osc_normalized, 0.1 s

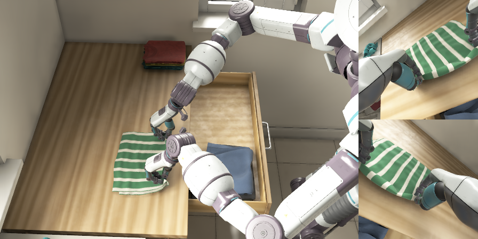R 720 -179 156, -18 1 -98, 98 -3 -18, 0, tips 23 54 150, 31 70 154, 6 65 152. L 730 41 157, -19 0 -98, -98 3 19, 0, tips 23 -53 151, 30 -72 154, 7 -66 152. Base. Camera 682 1061 1618, -1 -67 -74, -100 1 1

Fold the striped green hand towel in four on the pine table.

[-0.016, 0.000, -0.012, -0.001, 0.009, 0.001, 1.00, 0.000, 0.000, 0.000, 0.000, 0.000, 0.000, 0.000, 0.000, 0.000, -0.017, 0.002, -0.013, 0.000, 0.012, 0.000, 1.00, 0.000, 0.000, 0.000, 0.000, 0.000, 0.000, 0.000, 0.000, 0.000, 0.000, 0.000, 0.000]
